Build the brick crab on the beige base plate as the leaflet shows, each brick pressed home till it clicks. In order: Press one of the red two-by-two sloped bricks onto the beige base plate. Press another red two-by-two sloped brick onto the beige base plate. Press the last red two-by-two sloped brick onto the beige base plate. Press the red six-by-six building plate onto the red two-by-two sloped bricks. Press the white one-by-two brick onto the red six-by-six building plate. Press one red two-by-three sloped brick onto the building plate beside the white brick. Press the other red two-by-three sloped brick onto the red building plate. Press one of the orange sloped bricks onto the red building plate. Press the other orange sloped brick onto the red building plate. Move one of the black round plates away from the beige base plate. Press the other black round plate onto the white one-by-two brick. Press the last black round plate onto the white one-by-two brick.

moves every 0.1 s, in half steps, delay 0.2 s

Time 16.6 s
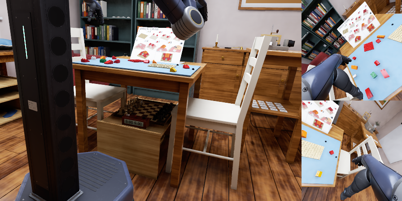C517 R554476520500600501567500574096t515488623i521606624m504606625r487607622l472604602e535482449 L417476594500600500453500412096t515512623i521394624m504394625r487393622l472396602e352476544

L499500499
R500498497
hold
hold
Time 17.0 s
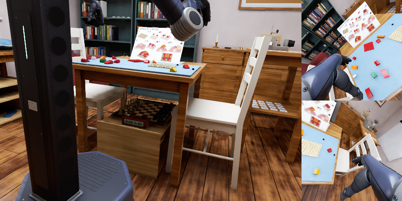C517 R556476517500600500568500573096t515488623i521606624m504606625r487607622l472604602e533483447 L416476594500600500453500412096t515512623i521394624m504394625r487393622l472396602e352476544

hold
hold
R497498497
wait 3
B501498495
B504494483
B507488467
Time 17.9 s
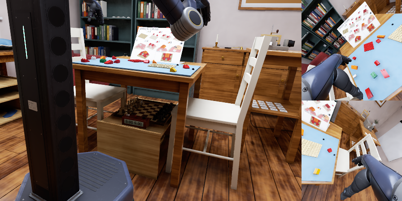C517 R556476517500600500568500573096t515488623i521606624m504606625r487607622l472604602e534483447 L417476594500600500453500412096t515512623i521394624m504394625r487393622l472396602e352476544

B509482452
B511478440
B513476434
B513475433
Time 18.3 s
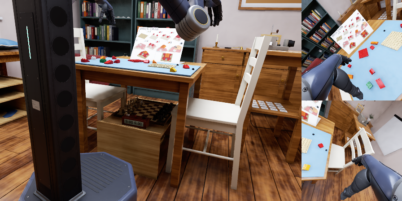C517 R568476502500600500576500565096t515488623i521606624m504606625r487607622l472604602e538483437 L439476594501600499443500418096t515512623i521394624m504394625r487393622l472396602e366476551

B512476436
B511479443
B509484455
B506489470
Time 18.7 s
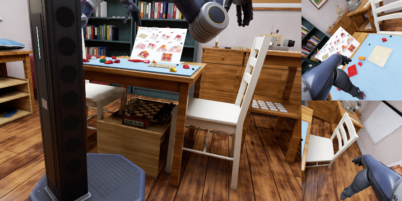C517 R587476472500600500588500548096t515488623i521606624m504606625r487607622l472604602e544483414 L479476588500600500428500431096t515512623i521394624m504394625r487393622l472396602e398476560

B502495487
hold
hold
hold
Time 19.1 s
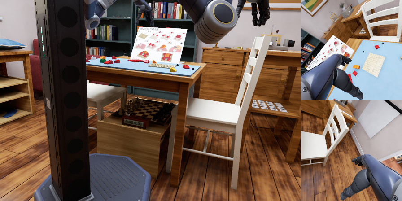C517 R592476459499600501591500542096t515488623i521606624m504606625r487607622l472604602e545483402 L493476583500600500423500436096t515512623i521394624m504394625r487393622l472396602e414476562

hold
hold
hold
hold
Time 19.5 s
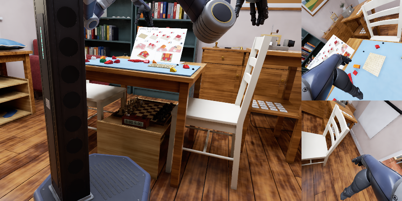C517 R592476460500600500591500542096t515488623i521606624m504606625r487607622l472604602e545483403 L492476583500600500423500436096t515512623i521394624m504394625r487393622l472396602e413476562

hold
R499502499 L499502499
R499516499e501516501 L499516499e501516501
R499534499e501534501 L499532499e501534501
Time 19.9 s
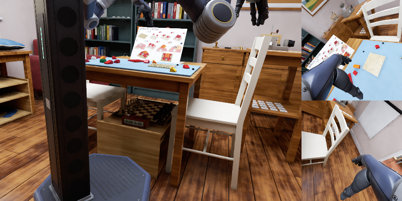C517 R592476460500600500591500542096t515488623i521606624m504606625r487607622l472604602e545483403 L492476583500600500423500436096t515512623i521394624m504394625r487393622l472396602e413476562

R499544499e499544501 L499544499e501544499
R500548500e494546500 L500548500e498546496
R499546499e497544500 L499546499e500544497
R499534499e504538501 L499534499e502538504
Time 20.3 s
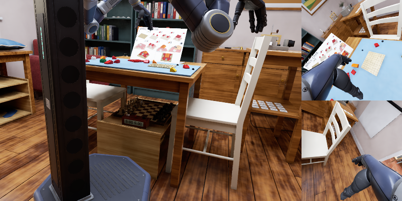C517 R592484460500600500591500542096t515488623i521606624m504606625r487607622l472604602e544489403 L492484583500600500423500436096t515512623i521394624m504394625r487393622l472396602e413482562

R499518499e510524501 L499518499e503524508
hold
hold
hold
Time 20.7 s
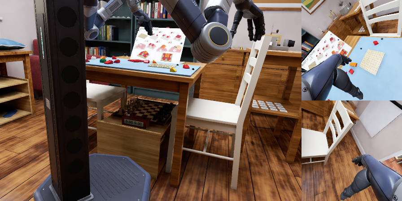C517 R592491460500600500591500542096t515488623i521606624m504606625r487607622l472604602e545497403 L492490583500600500423500436096t515512623i521394624m504394625r487393622l472396602e413490562

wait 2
Lm500502500
Li498500500m500519499r500511501l500502501
Li496500500m500544485r500542494l502524507
Li495500500m501556462r502564467l506554496
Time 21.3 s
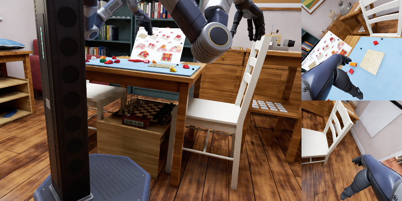C517 R592490460500600500591500542096t515488623i521606624m504606625r487607622l472604602e545497403 L492490583500600500423500436096t515512623i521394624m504394625r487393622l472396602e413490562

Lm502542456r503552448l507562468
Li498500500m502519468r502525453l504539454
Ll502512462
Lm501501493r500500493
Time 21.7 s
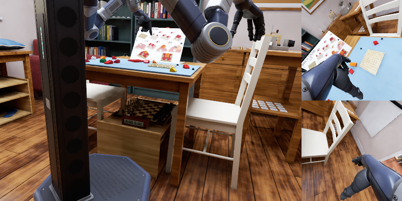C517 R592491460500600500591500542096t515488623i521606624m504606625r487607622l472604602e545497403 L492490583500600500423500436074t515512623i516395624m505452592r489456592l477449599e413490562

Lt500499500i500501500m500500495r500499497
L494502500t500491501i500509501l500500498
L487508502500498500500t500488501i500511501
L476518508500494500500t500485501i500515501
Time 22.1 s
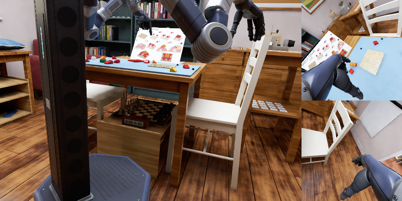C517 R592491460500600500591500542096t515488623i521606624m504606625r487607622l472604602e545497403 L492490583500600500423500436071t515512623i516395624m506456576r490460567l479461561e413490562

L463528515500490500500t500487500i500514500
L447540523500486500500t499487500i499513500
L435550527500484500500t500493500i500506500
L426556528500482500500t501478498i501520498m500500498r500500498l501500498
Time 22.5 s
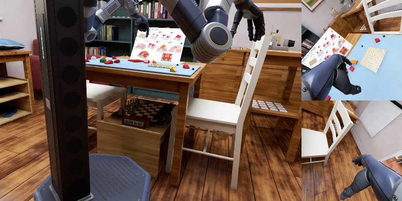C517 R592491460500600500591500542096t515488623i521606624m504606625r487607622l472604602e545497403 L487494585500600500426500433047t515496624i516412625m506456574r490460566l478461560e410494558

L425560529500480500500t500497500i500503500m500501500r500501500l501500500e468542422
L424560531501480501500t501482497i501518497m500500498r500500498l501500498e476536422
L422560532501480501500t499507501i499492501m500500501r500500501l500500501e489534423
L424560531501480501500e513540423
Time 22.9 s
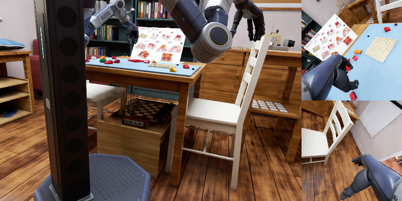C517 R592490460500600500591500542096t515488623i521606624m504606625r487607622l472604602e545497403 L472506592501600499436500424022t516479624i516429625m506456573r490460565l479461559e402503542

L427558531500480500500e542544427
L436554526500482500500t500504500e556538438
L451550518501486501500e554528449
L469540510501490501500e542518465
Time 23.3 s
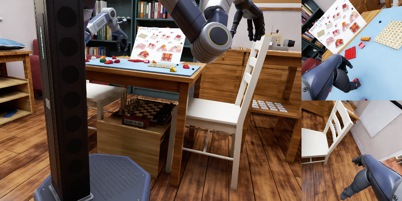C517 R592491460500600500591500542096t515488623i521606624m504606625r487607622l472604602e545497403 L456520599501600500448500415031t515485625i515422625m506457574r490460566l479461560e405512525

L486528504e529510480
L497516500e515506489
Le506502497
hold
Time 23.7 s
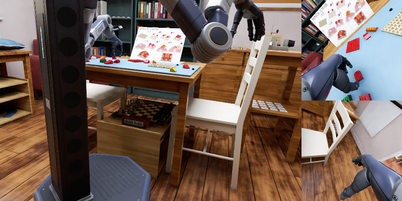C517 R592491460500600500591500542096t515488623i521606624m504606625r487607622l472604602e545497403 L449529602500600500454500411032t515486624i515421626m506457574r490460566l478461560e415517516

hold
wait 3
L496498499
hold
L499498499
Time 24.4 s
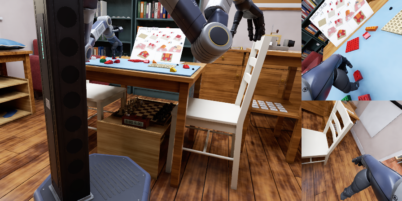C517 R592491460500600500591500542096t515488623i521606624m504606625r487607622l472604602e545497403 L449529602500600500454500411032t515486624i515421626m506457574r490460566l478461560e415517516

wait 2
L499512501500498500500t500494500i500505500e512502492
L499526501e523506486
L500530500t500494500i500505500e520506483
L500526497t500496500i500506500
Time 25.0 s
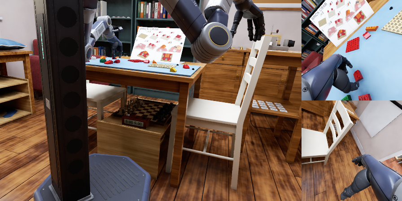C517 R592490460500600500591500542096t515488623i521606624m504606625r487607622l472604602e545497403 L449530602500600500455500411031t515485624i515422626m506457574r490460566l478461560e416517515

L499514499t500496500i500506500
Lt500496500i500506500
Lt500496500i500506500
Lt500496500i500506500
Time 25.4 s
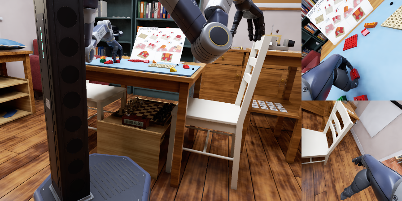C517 R592491460500600500591500542096t515488623i521606624m504606625r487607622l472604602e545497403 L449536602500600500455500411020t515478624i515430626m506457574r490460566l478461560e420518512

Lt500499500i500502500
Lt501484496i502517495m500500499r500500499l500500499
Lt503468488i505532486m500500497r500500497l501500497
Lt505457480i508541478
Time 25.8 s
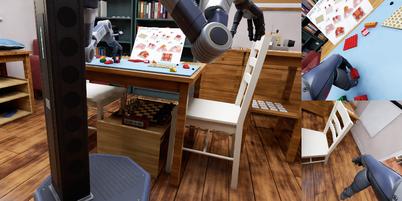C517 R592491460500600500591500542096t515488623i521606624m504606625r487607622l472604602e545497403 L449536602500600500455500411016t515476625i515433626m506457574r490460566l478461560e420518512

Lm500500497r500500497
Lt506458480i506541477m500500497r500500497l501500497
Lm500500497
Lm500500497r500500497
